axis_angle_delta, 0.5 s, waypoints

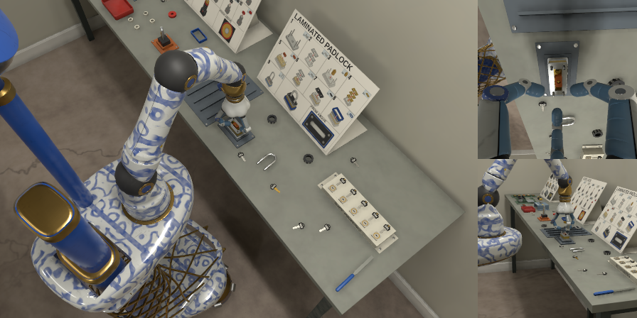R 463 -28 63, 0 -5 -100, 68 -73 4, 44, tips 0 -30 132, 26 15 132, -26 14 133. Base. Camera -172 -545 1285, 38 31 -87, 62 -78 0

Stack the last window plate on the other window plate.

position: 0.0 0.0 0.0; gripper: 4.3; thumb: 0.0 0.0 0.0; index: 0.0 0.0 0.0; middle: 0.0 0.0 0.0
base: 1.3 4.6 0.0
